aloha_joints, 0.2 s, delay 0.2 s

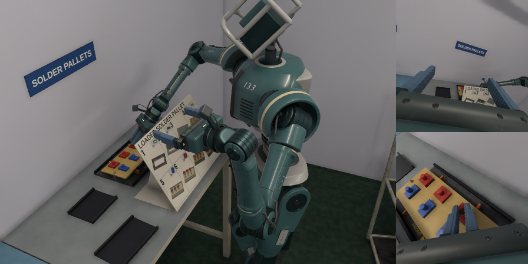R joints 62 73 -98 103 28 -23 -121, 504 -357 58, 68 15 -72, 21 -98 -1, 13. L joints 38 34 30 121 -83 91 -4, 409 276 512, 60 -80 -7, -79 -60 10, 110. Torso joints 497. Base. Camera 536 1130 1041, -18 -82 -55, -97 24 -4
[0.665, 0.593, 0.518, 2.119, -1.453, 1.583, -0.076, 1.00, 1.085, 1.276, -1.709, 1.795, 0.495, -0.396, -2.109, 0.11, 0.497, 0.000, 0.000, 0.000]

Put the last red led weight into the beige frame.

[0.665, 0.593, 0.518, 2.118, -1.453, 1.583, -0.076, 1.00, 1.084, 1.276, -1.709, 1.794, 0.494, -0.395, -2.108, 0.26, 0.497, 0.000, 0.000, 0.000]
